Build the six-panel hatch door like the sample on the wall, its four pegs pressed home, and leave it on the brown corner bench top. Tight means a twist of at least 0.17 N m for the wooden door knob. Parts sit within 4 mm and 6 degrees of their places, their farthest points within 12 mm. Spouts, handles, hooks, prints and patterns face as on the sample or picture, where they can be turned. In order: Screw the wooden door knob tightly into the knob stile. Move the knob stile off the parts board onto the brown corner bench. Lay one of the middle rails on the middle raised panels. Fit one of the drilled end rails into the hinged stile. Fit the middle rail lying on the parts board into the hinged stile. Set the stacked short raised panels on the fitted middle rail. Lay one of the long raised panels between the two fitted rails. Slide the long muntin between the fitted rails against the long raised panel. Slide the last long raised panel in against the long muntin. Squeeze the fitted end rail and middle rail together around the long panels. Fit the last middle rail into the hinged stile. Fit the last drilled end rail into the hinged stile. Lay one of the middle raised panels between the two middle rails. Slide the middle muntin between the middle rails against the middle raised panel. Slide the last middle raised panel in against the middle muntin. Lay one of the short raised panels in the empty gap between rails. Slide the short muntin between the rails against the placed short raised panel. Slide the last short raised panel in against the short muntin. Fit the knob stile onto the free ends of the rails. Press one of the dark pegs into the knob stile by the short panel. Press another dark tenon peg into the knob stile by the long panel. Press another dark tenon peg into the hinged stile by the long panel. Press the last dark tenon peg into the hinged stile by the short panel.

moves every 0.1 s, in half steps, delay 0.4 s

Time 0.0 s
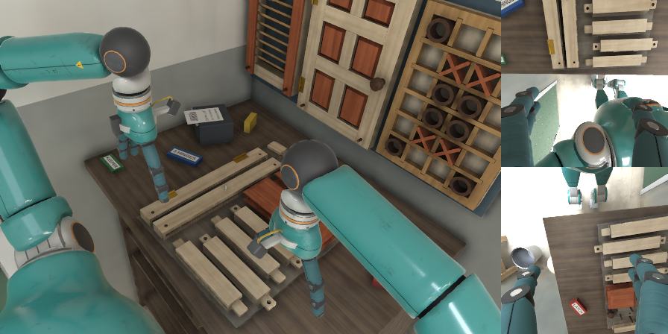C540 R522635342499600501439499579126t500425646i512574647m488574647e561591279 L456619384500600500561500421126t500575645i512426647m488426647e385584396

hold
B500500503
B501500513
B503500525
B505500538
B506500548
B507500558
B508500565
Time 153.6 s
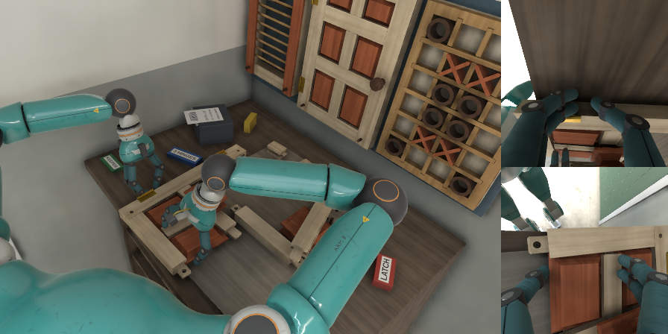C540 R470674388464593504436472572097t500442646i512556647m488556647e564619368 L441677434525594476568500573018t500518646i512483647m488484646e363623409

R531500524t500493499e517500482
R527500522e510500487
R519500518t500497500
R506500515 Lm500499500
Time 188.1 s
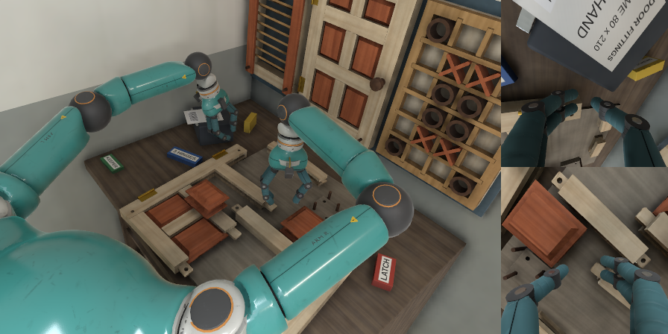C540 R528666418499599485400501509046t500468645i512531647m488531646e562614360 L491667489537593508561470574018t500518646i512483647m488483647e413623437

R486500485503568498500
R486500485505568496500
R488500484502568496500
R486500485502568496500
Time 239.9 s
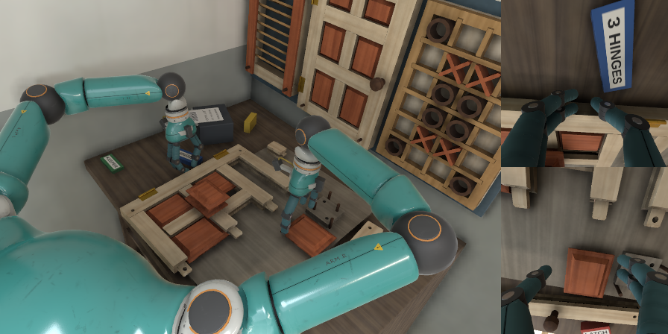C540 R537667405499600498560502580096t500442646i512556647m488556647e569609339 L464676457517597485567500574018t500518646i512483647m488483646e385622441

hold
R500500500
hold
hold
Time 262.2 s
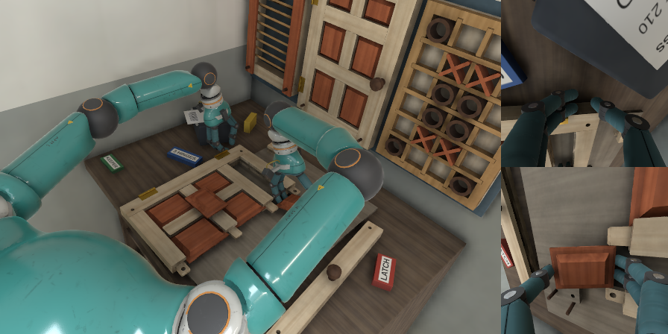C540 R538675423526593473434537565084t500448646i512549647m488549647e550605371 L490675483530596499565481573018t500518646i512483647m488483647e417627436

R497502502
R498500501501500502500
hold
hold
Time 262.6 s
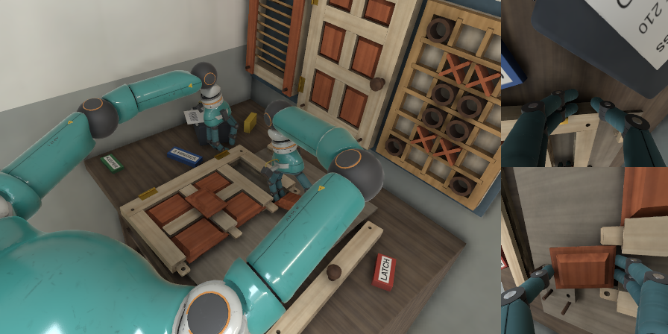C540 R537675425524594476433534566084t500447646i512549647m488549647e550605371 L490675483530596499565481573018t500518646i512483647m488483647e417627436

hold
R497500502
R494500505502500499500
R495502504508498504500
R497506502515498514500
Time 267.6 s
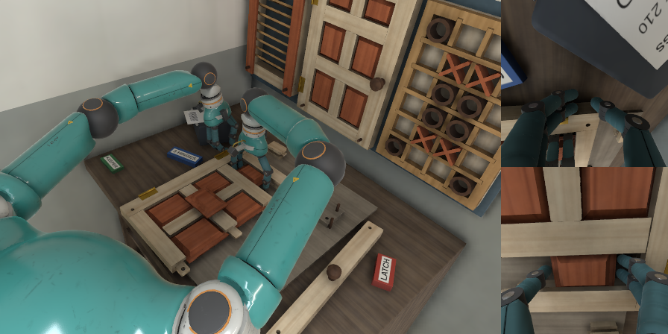C540 R509678452501600500429501570096t500442646i512556647m488556647e538611384 L490675483530596499565481573018t500518646i512483647m488483647e417627436

R500486500
hold
hold
hold
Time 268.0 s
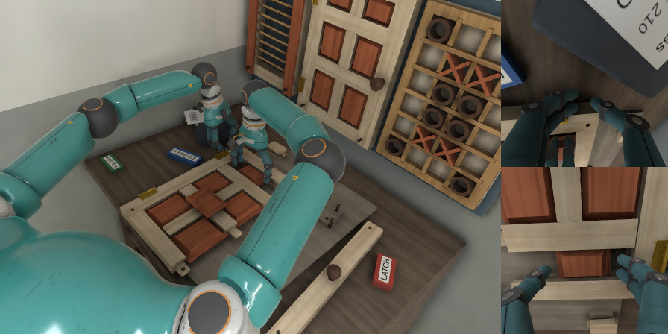C540 R509672452501600500429501570096t500442646i512556647m488556647e537609383 L490675483530596499565481573018t500518646i512483647m488483647e417627436

R508484511500502500500t500510500i500493500m500493500e490492503
R514468522500508500500t500514500i500489500m500489500e481488504
R515476524502526503500i500489500
R515492524508548507500i500489500m500489500
R520500530509560508500t500503500i500489500m500489500
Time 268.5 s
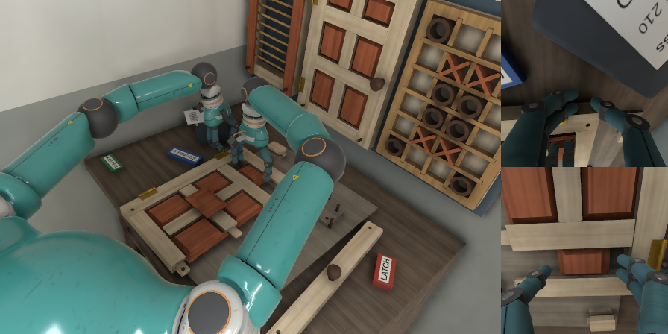C540 R509671453501600500429501570096t500442646i512556647m488556647e537609383 L490675483530596499565481573018t500518646i512483647m488483647e417627436

R526500538509564508500t500503500i500488500m500489500
R527500542510564507500t500505500i500488500m500488500e489504508
R528500544511564504500t500508500i500495500m500494500
R528498544512564503500t500511500i500495500m500494500
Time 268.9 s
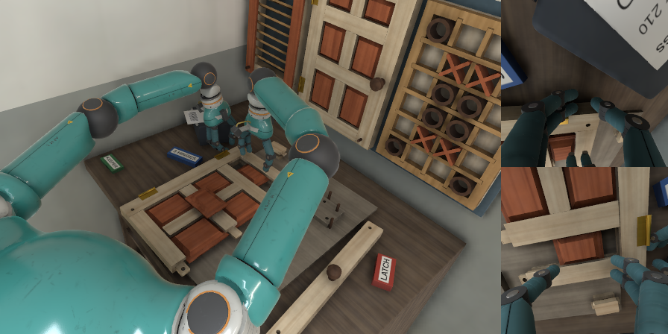C540 R512667458499600502445497583073t500455646i512545647m488545647e535608384 L490675483530596499565481573018t500518646i512483647m488483647e417627436

R528502544514566502500t500504500i500498500m500498500
R529502546513566500500t500503499i500494499m500494499
R528502544512564499500t500503500i500497500m500498500
R524508542513558498500t500504499i500497499m500497499
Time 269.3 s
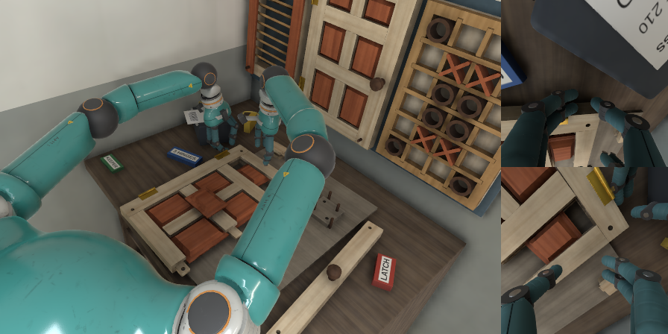C540 R518666467496599511491489599056t500460646i512532647m488532647e532609386 L490675483529596499565481573018t500518646i512483647m488483647e417627436

R522512536512552496500t500509499i500495499m500494499
R516510528508538497500t500501500i500499500m500499500
R509504518506524498500t500505499i500497499m500497499
R504500509502512499500t500499501i500503501m500503501
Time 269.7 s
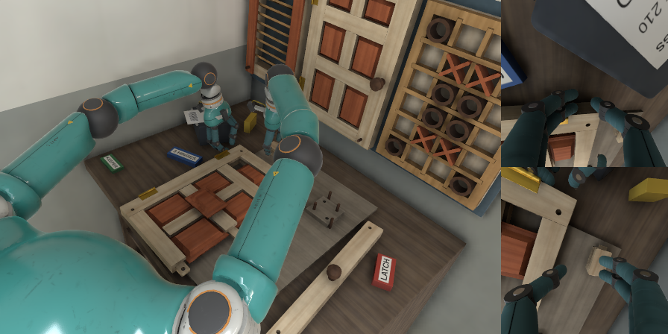C540 R525667477503598520539480590045t500466645i512528647m488528647e527613390 L490675483529596499565481573018t500518646i512483647m488483647e417627436

hold
R500500500500500500500
R500500500i500501500
Rm500501500
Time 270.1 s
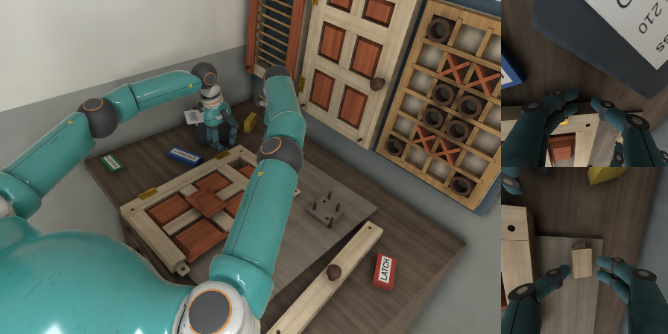C540 R529669483511596524564474573038t500471645i512526646m488526646e520617394 L490675483529596499565481573018t500518646i512483647m488483647e417627436

hold
hold
R503512498t500499500i500502500m500502500
R505524496
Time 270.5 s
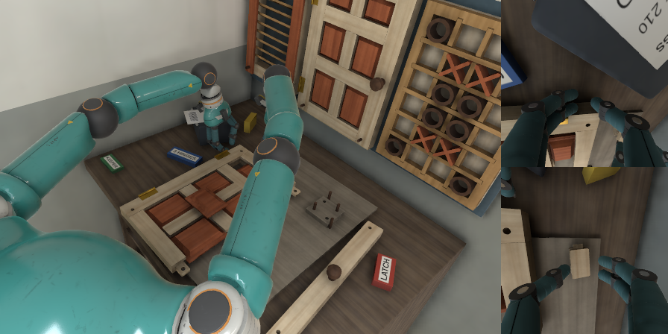C540 R529669483512596524565474571040t500470646i512528647m488528647e518618395 L490675483530596499565481573018t500518646i512483647m488483647e417627436

R504528499
R501526502e503504500
R500528500
R500524500
R500516500
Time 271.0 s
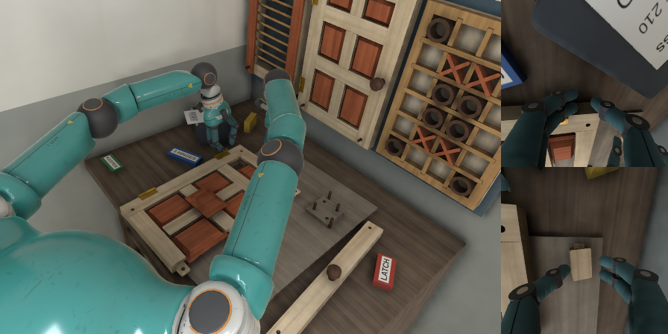C540 R529672483512596524565474571042t500470646i512529647m488530647e521619394 L490675483530596499565481573018t500518646i512483647m488483647e417627436

R500506500
Rt500499500
hold
Rt500504500i500496500m500495500
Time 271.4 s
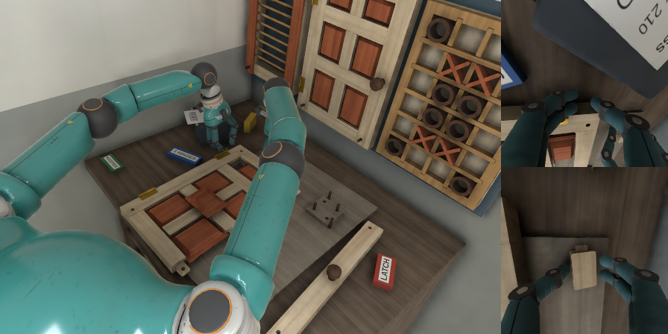C540 R530677483512596524565474571043t500470646i512530647m488530647e522620394 L490675483530596499565481573018t500518646i512483647m488483647e417627436

R500504500i500495500m500494500
R501502502i500495500
Rt500504500i500495500m500494500
Rt500504500i500495500m500494500
Rt500501500i500495500m500494499
R499496498t500504499i500497499m500496499
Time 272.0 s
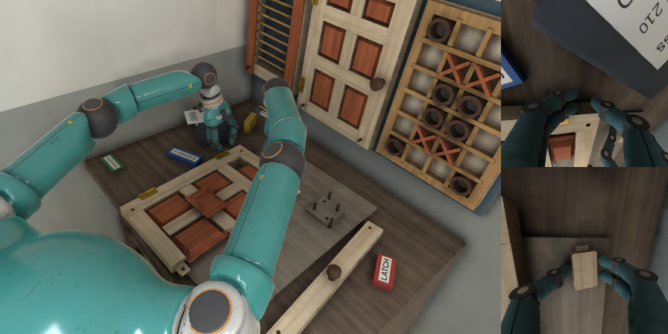C540 R529677483512596524565474572037t500473645i512527647m488527647e522620394 L490675483530596499565481573018t500518646i512483647m488483647e417627436

R499476496t500514495i500490496m500489496
R503454490500498500500t500524491i500484494m500483494
R506450471500488500500t500525489i500482494m500481493
R507460450500476500500t500525489i500482494m500481493
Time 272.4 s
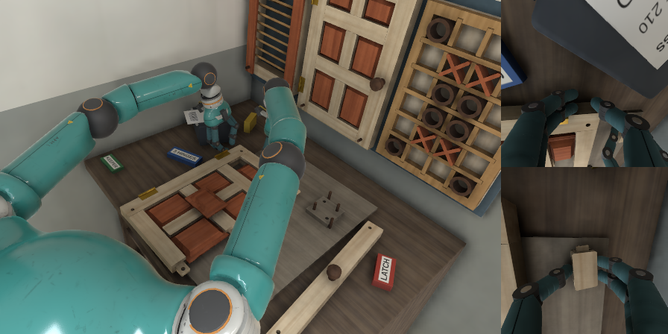C540 R530677483512596524565474571031t500475646i512523647m488523647e522620394 L490675483530596499565481573018t500518646i512483647m488483647e417627436

R510472440500458500500t500524490m500480493e580446437
R508486437500442500500e578464437
R508498427498434501500e580480430
R510502417498432501500e579490426
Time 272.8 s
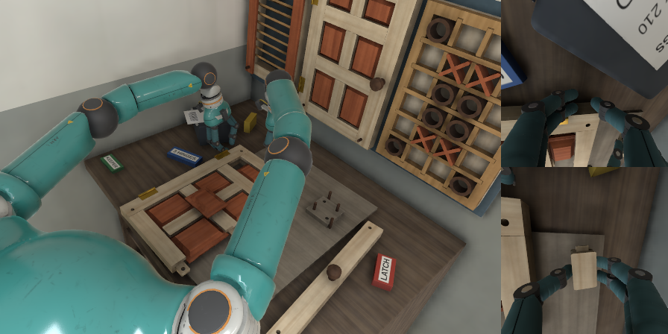C540 R530670480511596524562474574026t500477645i512521646m488521646e526614391 L490675483530596499565481573018t500518646i512483647m488483647e417626436

R513500410498432501500e574496422
R512500409498432501500e565504424
R512502409498432501500e558510427
R511502412498432501500e548512431
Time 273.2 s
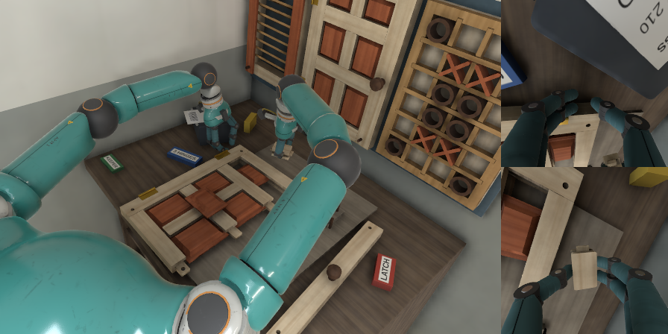C540 R532666466501596527528473592026t500478644i512521646m488521646e544605376 L490675483530596499565481573018t500518646i512483647m488483647e417627436

R510502420498432501500e537512442
R508506431498434501500e526514458
R509520438498446501500
R508538441498464501500
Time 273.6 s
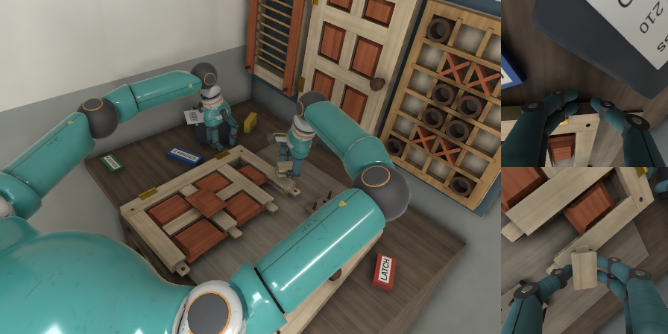C540 R534666446488596525478473594026t500478644i512521646m488521646e559606359 L490675483530596499565481573018t500518646i512483647m488483647e417627436

R506546461498482501500
R501546484
R499534498
R501516502499500498500
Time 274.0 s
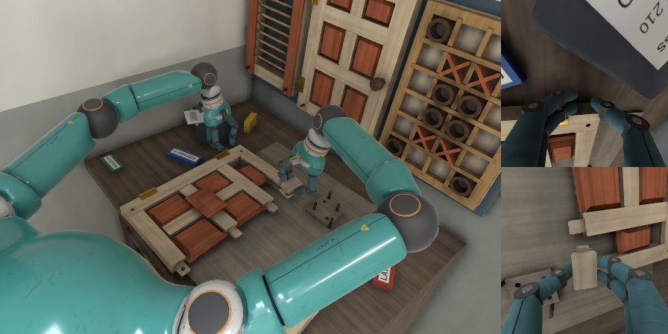C540 R536668430478596516438473574026t500478644i512521646m488521646e566609347 L490675483530596499565481573018t500518646i512483647m488483647e417627436

hold
hold
hold
hold
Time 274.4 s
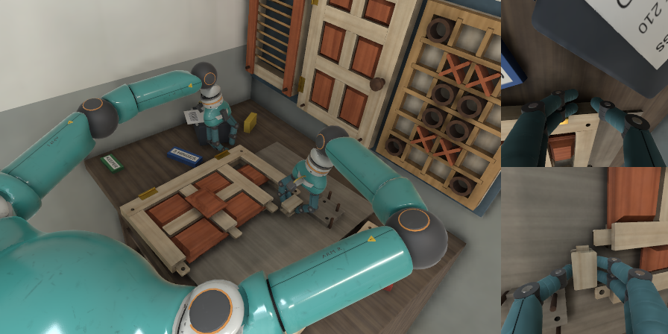C540 R537677424476596514432473569026t500478644i512521646m488521646e569612344 L490675483530596499565481573018t500518646i512483647m488483647e417627436

hold
R499504506
R497504512
hold
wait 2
